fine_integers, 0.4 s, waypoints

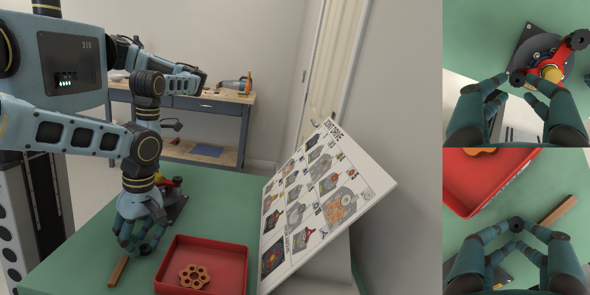R 409 -192 18, 0 0 -100, -56 -83 0, 20, tips 19 -18 131, 19 19 131, -19 7 127, -19 -7 127. L 320 4 98, 0 0 -100, 47 -88 0, 27, tips 18 22 131, 19 -22 131, -19 -21 131, -19 21 131. Base. Camera 647 -584 403, -20 92 -34, 97 24 9
40919,-19233,1782,-29984,9245,0,2034,1882,-1802,13080,1857,1851,13103,-1857,666,12746,-1857,-707,12744,32009,353,9830,-30482,-7595,44,2705,1834,2172,13116,1857,-2153,13138,-1857,-2124,13126,-1857,2116,13123,0,0,0

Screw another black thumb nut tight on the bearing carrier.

40922,-19241,1780,-29967,9271,22,565,1882,-1066,12857,1857,351,12503,-1857,452,12665,-1857,-488,12660,32763,-542,9877,-26725,-16439,-37,688,1832,1327,12847,1857,-825,12683,-1857,-844,12681,-1857,841,12677,4,-5,0
